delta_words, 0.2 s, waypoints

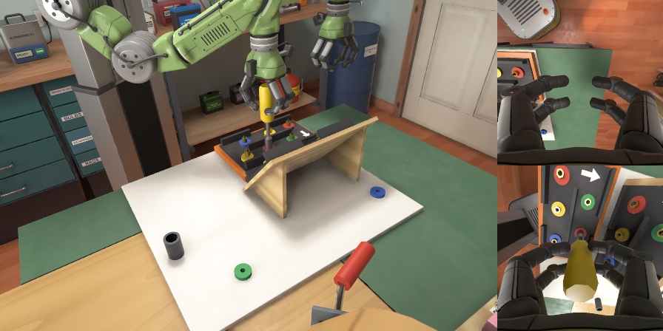R 17 379 748, 0 100 0, 71 0 -71, 22, tips 18 -20 130, 18 18 131, -18 19 131, -18 -19 131. L 221 372 970, 0 100 0, 86 0 51, 30, tips 18 23 131, 18 -23 131, -18 -22 130, -18 23 131. Base. Camera 529, -4 59 81, 100 7 0

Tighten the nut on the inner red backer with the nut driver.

R down 1 ccw 24 open 4t500499500i500503500m500502500r500498500 L right 0 open 1t500500500i500500501m500499501r500500501 B500500500
